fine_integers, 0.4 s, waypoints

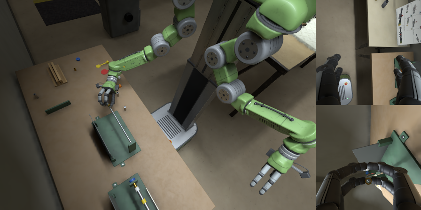R 548 -162 124, 71 69 -17, -26 3 -97, 0, tips 18 -9 130, 18 5 130, -18 13 131, -18 -13 130. L 217 588 261, 43 27 -86, 90 -13 41, 126, tips 18 74 147, 18 -74 147, -18 -74 147, -18 74 147. Base. Camera 676 320 948, -39 -33 -86, -78 62 12
54814,-16238,12368,-15475,8430,-4386,0,1842,-852,13009,1842,460,13009,-1842,1266,13055,-1842,-1323,13039,21739,58832,26063,21482,20029,7926,12610,1842,7400,14657,1842,-7408,14653,-1842,-7408,14653,-1842,7408,14653,0,0,0

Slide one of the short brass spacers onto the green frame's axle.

54897,-16044,12266,-15513,8366,-4315,0,1841,-644,12915,1842,236,12839,-1842,870,12941,-1842,-982,12934,21731,58817,26073,21491,20032,7927,12610,1842,7402,14656,1842,-7410,14652,-1842,-7410,14652,-1842,7410,14652,-19,23,2
